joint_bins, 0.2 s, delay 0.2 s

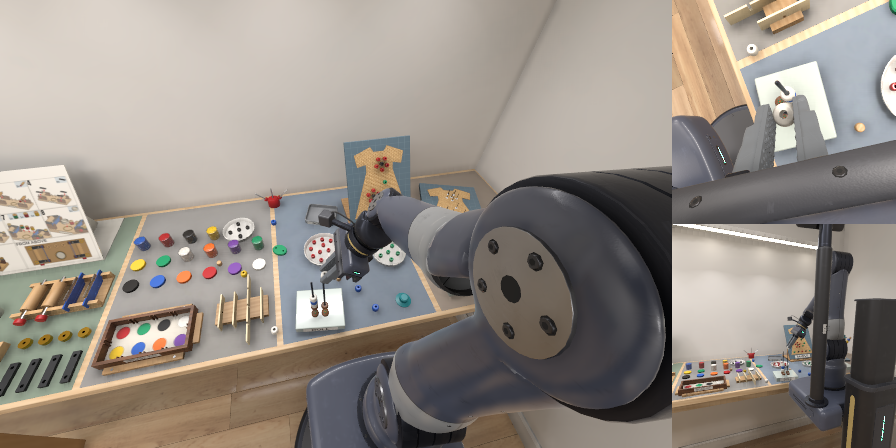R joints 6 3 122 39 60 70, 326 94 191, 8 53 -84, 99 -14 1, 18. Torso joints 476. Base. Camera 17 137 700, 66 -14 -74, -21 -98 0

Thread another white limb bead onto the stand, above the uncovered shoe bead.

128 128 128 128 127 128 25 128 128 128 128
